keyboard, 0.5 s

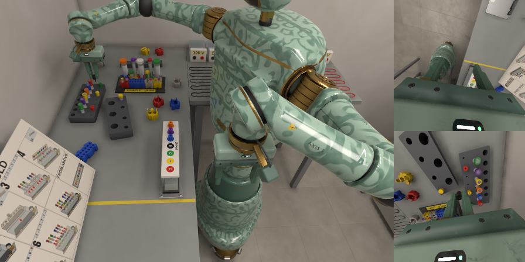R -385 622 900, 0 100 0, -100 0 -6, 12. L 110 477 326, 1 100 0, -100 1 -7, 68. Base. Camera 805, 4 72 70, 100 -5 0

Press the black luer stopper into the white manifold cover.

R> d90 r6 s83 x12
